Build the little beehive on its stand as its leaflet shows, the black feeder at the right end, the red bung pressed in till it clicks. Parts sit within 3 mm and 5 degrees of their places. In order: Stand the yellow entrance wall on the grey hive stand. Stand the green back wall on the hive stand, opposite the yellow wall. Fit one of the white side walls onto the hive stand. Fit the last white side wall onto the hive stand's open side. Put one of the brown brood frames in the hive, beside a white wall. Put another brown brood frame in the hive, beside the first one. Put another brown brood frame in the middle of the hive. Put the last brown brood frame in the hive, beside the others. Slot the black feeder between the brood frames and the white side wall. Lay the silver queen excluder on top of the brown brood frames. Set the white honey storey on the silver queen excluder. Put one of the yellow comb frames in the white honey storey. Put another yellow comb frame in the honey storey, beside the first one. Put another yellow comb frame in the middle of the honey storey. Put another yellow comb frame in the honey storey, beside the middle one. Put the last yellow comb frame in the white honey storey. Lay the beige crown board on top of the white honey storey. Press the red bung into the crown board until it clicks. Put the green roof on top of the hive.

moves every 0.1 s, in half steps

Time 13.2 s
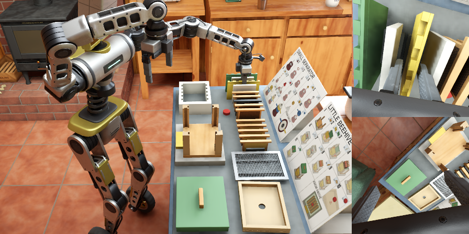C538 R483647495500600500552500586110e415605474 L580744624501600500499500400027e513672645

L500500500500500500473
hold
hold
hold
L500496500
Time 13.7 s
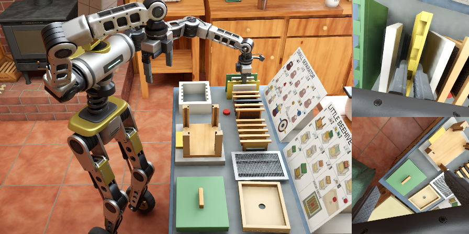C538 R483647495500600500552500586110e415605474 L580744624501600499499499400012e513672645

L500480500
L500458500
L500432500
Re502500501 L500410500e497466507
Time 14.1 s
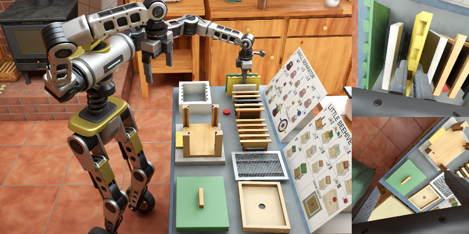C538 R483647495500600500552500586110e415605474 L580736624501600500499500400012e512669647

L499398497
L494396493499502502500
L484400481501510503500
L474406468502516501500
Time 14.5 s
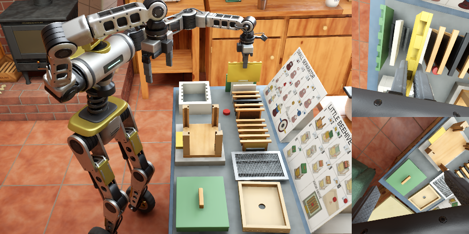C538 R483647495500600500552500586110e415606474 L578714622500600499496499400012e511662648

L459424451500524500500
L447444438500532500500
L442466429500536500500
L439484426499536502500
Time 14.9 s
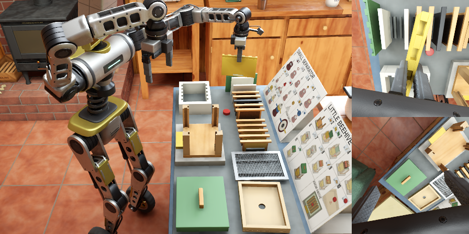C538 R483647495500600500552500586110e415606474 L568701609501600500474500403012e509659650

L437494425499536502500
L437498425499538502500
L437500425499538502500e506490490
L439498426499536502500
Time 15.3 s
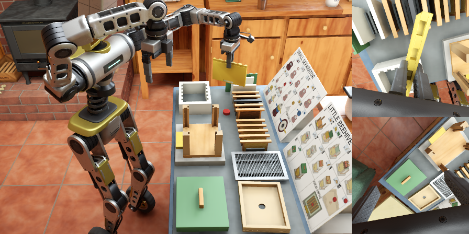C538 R483647495500600500552500586110e415605474 L555700594501600500449500414012e510659649

L439496426499536502500
L439498426499536502500
L439498426500536500500
L439498426500536500500
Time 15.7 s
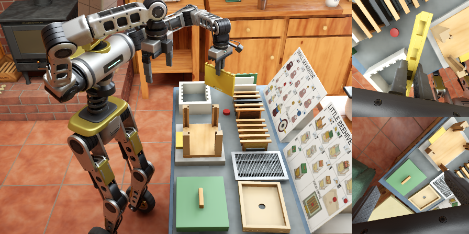C538 R483647495500600500552500586110e415605474 L543700580500600500430500429012e513657643

L437498427499538502500
L438498428499538502500e520486456
L438496428500536500500e520480445
L439496426500536500500
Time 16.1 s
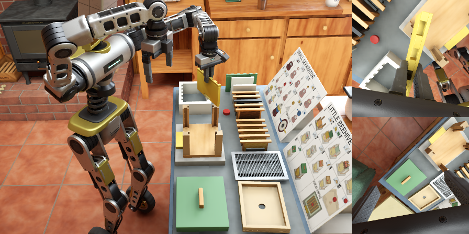C538 R483647495500600500552500586110e415606474 L528699562500600500411500454012e518654633

L439496426500536500500
L438498428499536502500
L438498428497536501500
L438498428498536499500
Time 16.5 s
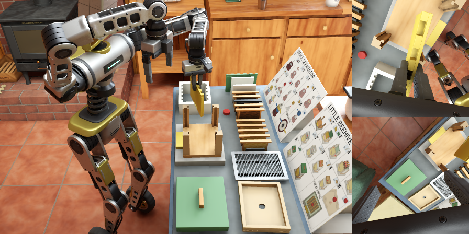C538 R483647495500600500552500586110e415606475 L515699546500600500402500480012e522652618

L443500432500534500500
L451504439500530500500e502490432
L468518461499518502500
L487528484499508502500
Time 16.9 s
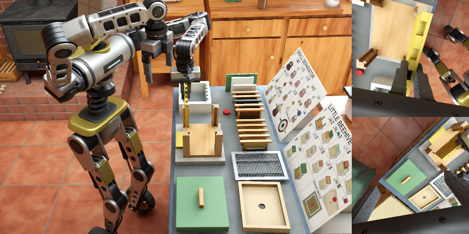C538 R483647495500600500552500586110e415605474 L504700534500600500400500501012e522650604

L498522499
hold
hold
hold
hold
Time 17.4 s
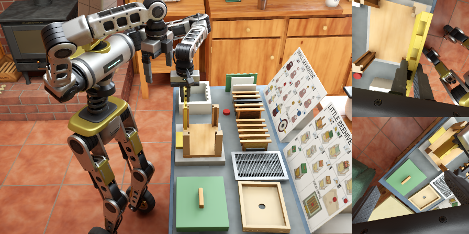C538 R483647495500600500552500586110e415605474 L504703534499600500400499502012e523652603

L502504501
L502508501
L500512500499500497500
L500510500
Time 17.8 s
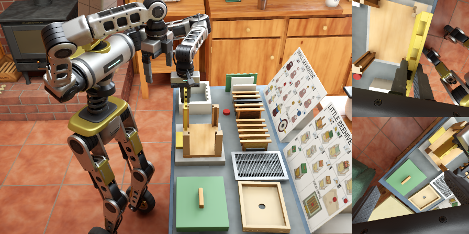C538 R483647495500600500552500586110e415605474 L504705534500600500400500501012e523653604

L499510502
L500510500
L500508500
hold
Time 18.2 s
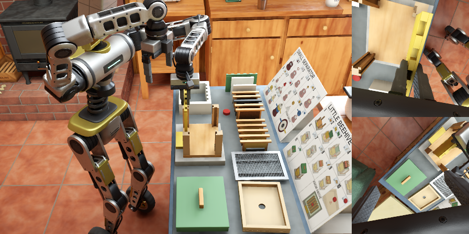C538 R483647495500600500552500586110e415605474 L504707534500600499400500501012e523654604

hold
hold
L500516500
L500536500
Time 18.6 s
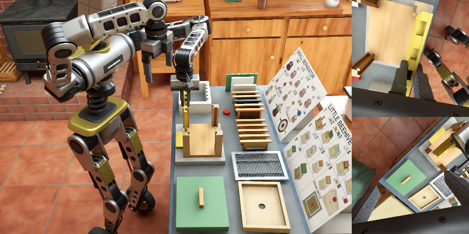C538 R483647495500600500552500586110e415605474 L504709534501600499400501501012e523654604

L500552500
L500562500
L500568500
L500566500
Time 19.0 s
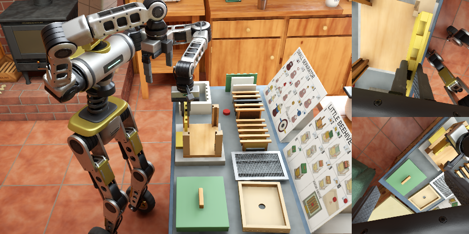C538 R483647495500600500552500586110e415605474 L504723534500600500400500501012e524661603

L500556500
L500546500
L500534500
L499522502e500504500
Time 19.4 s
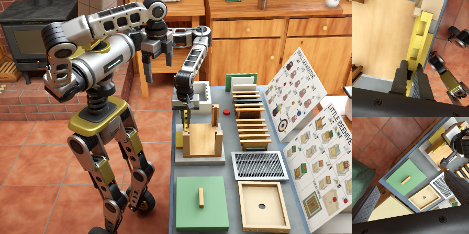C538 R483647495500600500552500586110e415605474 L504732534500600499400500501012e524666603

L500510500
hold
hold
L500500500500500500518
hold
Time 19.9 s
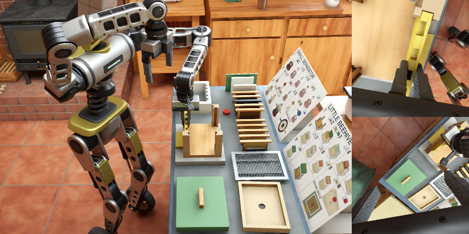C538 R483647495500600500552500586110e415605474 L504733534500600499400500501014e524666603

hold
hold
L500490500
L500470500
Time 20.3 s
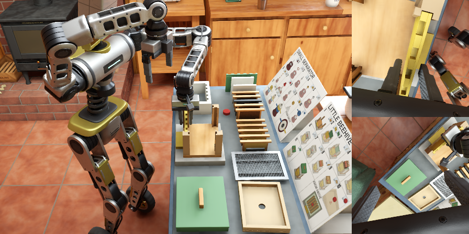C538 R483647495500600500552500586110e415605474 L504731534500600499400500501030e524666603

L502450505500502500500
L509434514502506501500
L524444536504514501497
L543478565504526500500
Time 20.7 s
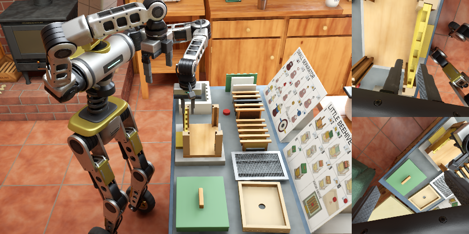C538 R483647495500600501552500586110e415605474 L508720539500600500400500509027e524660607

L557504583504534500500
L561512589506536500500
L561512589507536499500
L561512589508536497500e478500577
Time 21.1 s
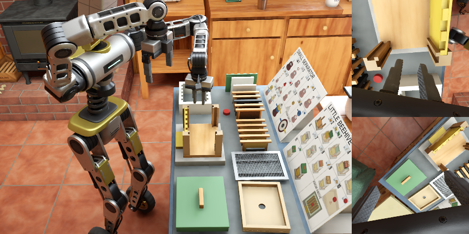C538 R483647495500600501552500586110e415605474 L521722558502600504406500535027e521662626

L561512589505538498500
L562512587505538498500
L562512587506536496500
L562512587506536496500
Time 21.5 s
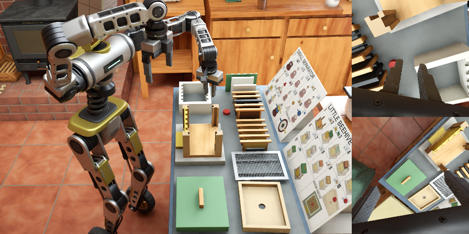C538 R483647495500600501552500586110e415606474 L535725577506600507419500559027e515663642

L562510587506536496500
L562510587506538496500
L562512587504538495500
L562512587504536495500
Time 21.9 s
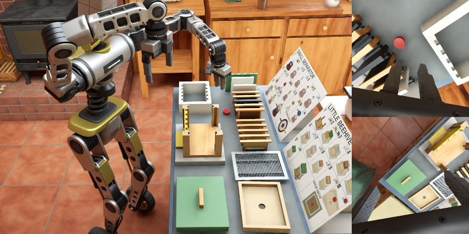C538 R483647495500600501552500586110e415606474 L548727596510599508439500579027e507665653

L563510585504536495500
L563510585502538494500
L563510585502538494500
L563510585503536493500
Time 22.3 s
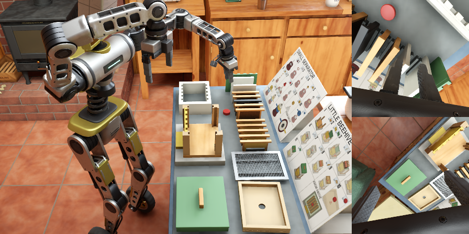C538 R483647495500600500552500586110e415606474 L562729615516599506462500593027e501667660

L563510585503536493500
L560512587502538494500
L560512582502536494500
L556510576502534494500
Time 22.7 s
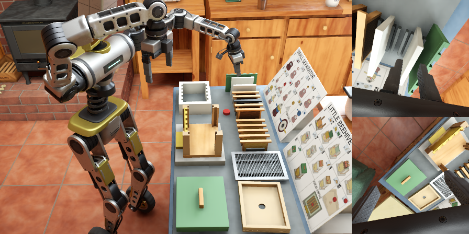C538 R483647495500600500552500586110e415606474 L575732633521598502488500599027e498668662

L546508564502528494500
L533504546500520496500
L520502525501512496500
L509500510501506498500
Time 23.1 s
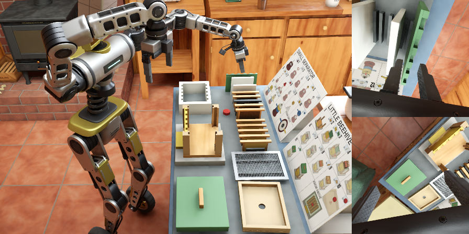C538 R483647495500600500552500586110e415606474 L581733642524597500501500600027e499668661

hold
hold
hold
L501516498
L501532498
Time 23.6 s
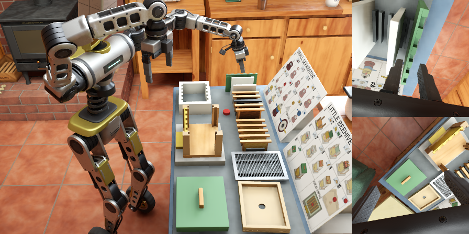C538 R483647495500600500552500586110e415606474 L581734642524597500501500600027e499668661

L499542497
L500540500
L500532500
L500522500
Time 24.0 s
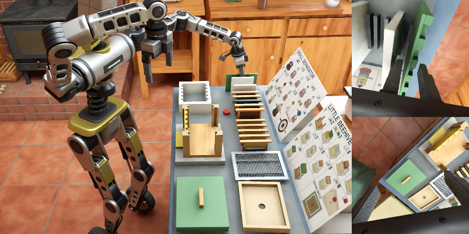C538 R483647495500600500552500586110e415606474 L581742641524597500501500600027e501670660

hold
hold
hold
L500500500500500500473
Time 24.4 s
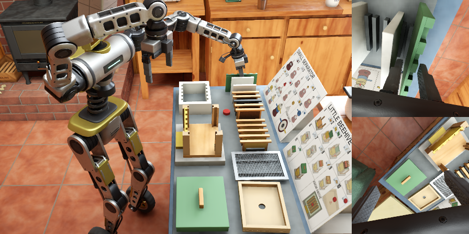C538 R483647495500600500552500586110e415606474 L581743641524597500501500600027e501670660

hold
hold
hold
L500490500
L500472500
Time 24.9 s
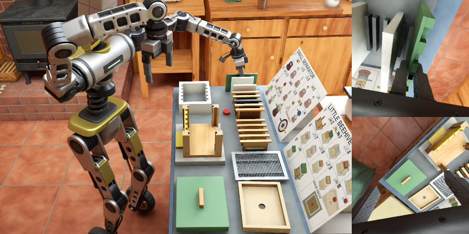C538 R483647495500600500552500586110e415606474 L581743641524597500501500600012e501670660

L500444500
L500420500
L499404497
L500396496500498500500
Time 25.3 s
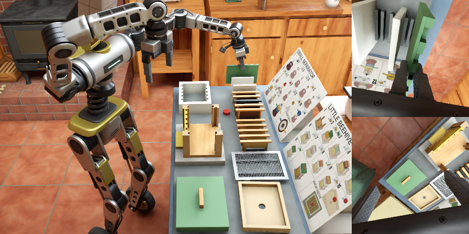C538 R483647495500600500552500586110e415606474 L581727641524597500501500600012e499667662

L494396487500494500500
L490402472500488500500
L481416451500480500500
L474434431500472500500
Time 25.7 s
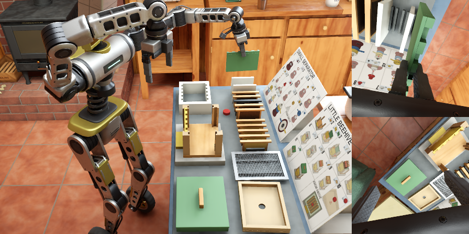C538 R483647495500600500552500586110e415606474 L578706635524597502492500600012e499665661

L470456419502466501500
L468476414500464500500
L466490413499464502500e524486473
L464496412499464502500
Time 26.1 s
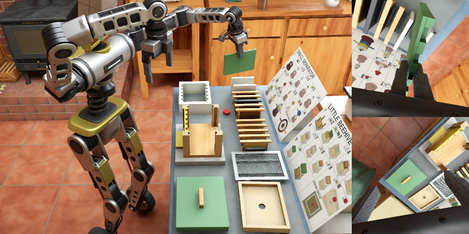C538 R483647495500600500552500586110e415606474 L571700617523597508467500594012e504663657

L466496413500462500500
L466498413500462500500
L464498412498464499500
L463498414498464499500
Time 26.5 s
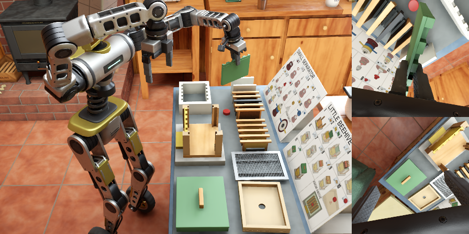C538 R483647495500600500552500586110e415606474 L565699601520597514445500584012e511661648

L465496415500462500500
L466496413499462502500
L464498412499464502500e529482432
L464498412500464500500e523470432
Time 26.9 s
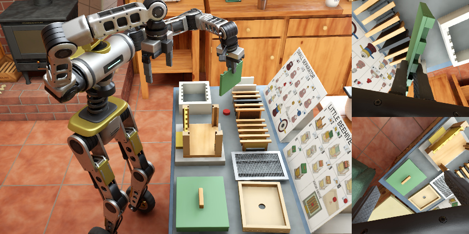C538 R483647495500600500552500586110e415606474 L556699580514597519422499563012e518658634

L464496412499464497500e518460428
L464496412498462499500e515464424
L464496412500462500500e510466422
L464498412500464500500e505468418
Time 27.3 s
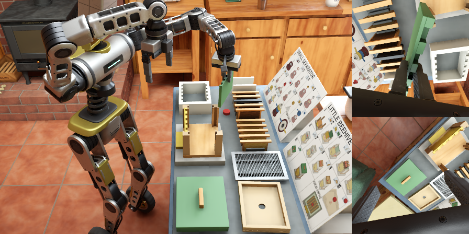C538 R483647495500600500552500586110e415605474 L548698561509597522408500539012e522651617

L464498412498464499500e503480417
L464496412498464499500e497480417
L465500415500464500500e490480416
L467502420500466500500
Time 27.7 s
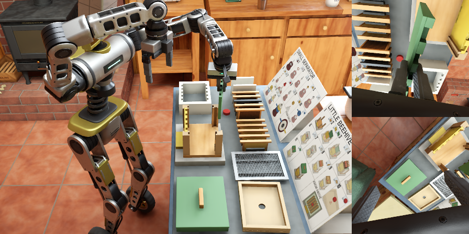C538 R483647495500600500552500586110e415606474 L541698542503597524401500513012e521646599

L475510438498476499500
L489524470498488499500
L497526492
hold
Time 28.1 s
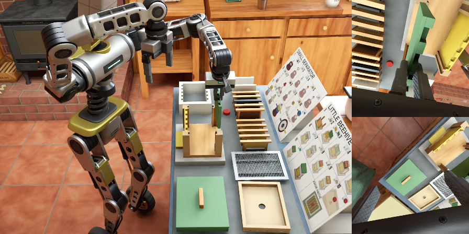C538 R483647495500600500552500586110e415606474 L537702534500597524400500501012e520648591

hold
L500500500
hold
L501502503
L499506502
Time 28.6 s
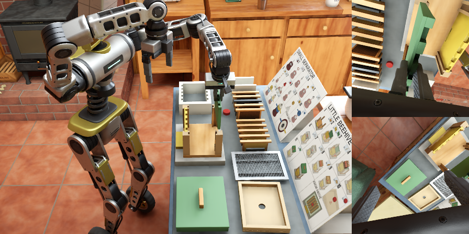C538 R483647495500600500552500586110e415606474 L537702534500597524400500501012e520648591

L499510502
L499512502
L499510502
L500510500
